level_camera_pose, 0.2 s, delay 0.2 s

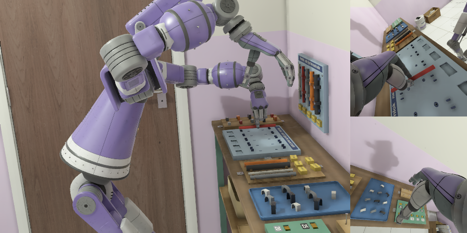R 224 268 1351, 0 100 0, 97 0 -26, 96, tips 15 -12 123, 21 106 124, 4 106 125, -13 107 122. L 291 579 2038, 0 100 -1, -3 1 100, 0, tips 15 -36 124, 16 -56 126, 6 -45 63, -10 -43 55. Base. Camera 626, -2 25 97, 100 8 0
R556567588500600500597500474096t500500500i500500500m500500500r500500500 L573645760500600499497501600000t500500500i500500500m500500500r500500500 B500500500

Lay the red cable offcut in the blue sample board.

L573649763500600500497501600000t502485495i503515494
